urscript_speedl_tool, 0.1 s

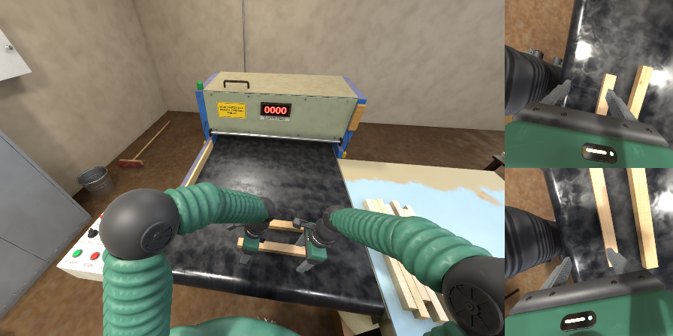R 174 680 275, -21 98 3, 14 0 99, 80. L -25 678 303, -20 98 3, 14 0 99, 80. Base. Head 12 42. Camera 922, 0 67 74, 100 0 0

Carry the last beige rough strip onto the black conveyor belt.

speedl(in_tool([0.000, 0.000, 0.000, 0.00, 0.00, 0.00]), a=5) # right
rq_move(69) # right
speedl(in_tool([0.000, 0.000, 0.000, 0.00, 0.00, 0.00]), a=5) # left
rq_move(70) # left
set_base([0.000, 0.000, 0.00])
set_head([0.00, 0.00])
